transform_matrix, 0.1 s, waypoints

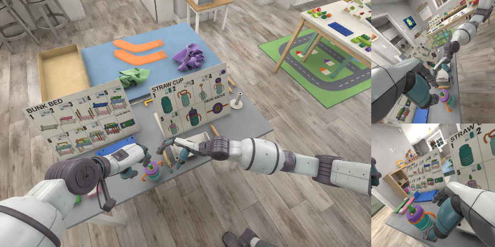R 585 -1 92, 14 85 -50, 99 -16 0, 85, tips 22 5 153, 30 110 155, 6 111 154. L 573 118 262, 2 -6 -100, -19 98 -6, 24, tips 21 -36 153, 30 -80 154, 5 -80 154. Camera 312 146 896, 38 -37 -85, -69 -73 1
right matrix: 0.083 0.987 0.138 0.585 0.497 -0.161 0.852 -0.001 0.864 -0.002 -0.504 0.092; gripper: 0.085; thumb: 0.022 0.005 0.153; index: 0.030 0.110 0.155; middle: 0.006 0.111 0.154
left matrix: -0.983 -0.185 0.016 0.573 -0.186 0.981 -0.061 0.118 -0.004 -0.063 -0.998 0.262; gripper: 0.024; thumb: 0.021 -0.036 0.153; index: 0.030 -0.080 0.154; middle: 0.005 -0.080 0.154

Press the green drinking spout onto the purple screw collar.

right matrix: 0.081 0.987 0.136 0.571 0.495 -0.158 0.854 -0.056 0.865 -0.002 -0.502 0.128; thumb: 0.022 0.005 0.154; index: 0.030 0.111 0.155
left matrix: -0.983 -0.183 0.016 0.573 -0.184 0.981 -0.061 0.119 -0.004 -0.063 -0.998 0.265; index: 0.030 -0.079 0.154; middle: 0.005 -0.081 0.154
